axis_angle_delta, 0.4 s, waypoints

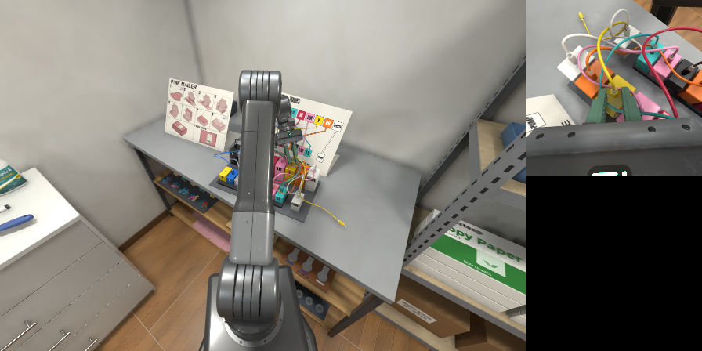R 555 -211 114, -64 -13 -76, -19 98 -1, 21. Base. Head -7 44. Camera -86 -11 672, 71 -8 -70, -12 -99 0

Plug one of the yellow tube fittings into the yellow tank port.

position: 0.3 0.0 0.5; rotation: -0.65 -0.59 0.49 0.2; gripper: 2.1
base: 0.0 0.0 0.0
